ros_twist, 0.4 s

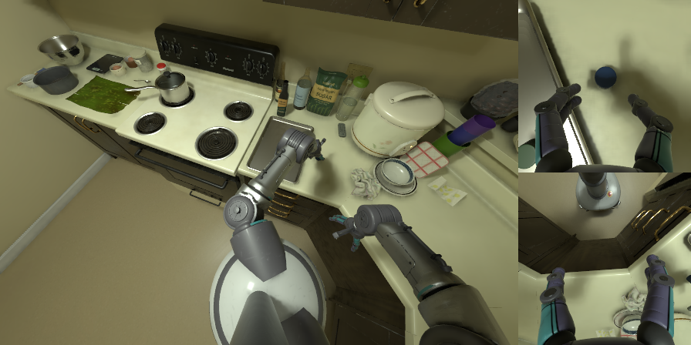R 273 40 224, 0 0 -100, 0 100 0, 83, tips 0 -50 96, 8 49 97, -8 49 97. L 463 388 59, 54 16 -83, 29 -96 0, 50, tips 0 31 96, 8 -30 97, -8 -30 97. Camera 7 60 765, 19 44 -88, 92 -40 0

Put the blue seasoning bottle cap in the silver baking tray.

right_twist: {linear: {x: 0.000, y: 0.000, z: 0.000}, angular: {x: 0.00, y: 0.00, z: 0.00}}
right_gripper: {position: 0.083}
right_thumb: {thumb_x: 0.000, thumb_y: 0.000, thumb_z: 0.000}
right_index: {index_x: 0.000, index_y: 0.000, index_z: 0.000}
right_middle: {middle_x: 0.000, middle_y: 0.000, middle_z: 0.000}
left_twist: {linear: {x: 0.006, y: -0.001, z: -0.005}, angular: {x: 0.00, y: 0.00, z: 0.00}}
left_gripper: {position: 0.050}
left_thumb: {thumb_x: 0.000, thumb_y: 0.000, thumb_z: 0.000}
left_index: {index_x: 0.000, index_y: 0.000, index_z: 0.000}
left_middle: {middle_x: 0.000, middle_y: 0.000, middle_z: 0.000}
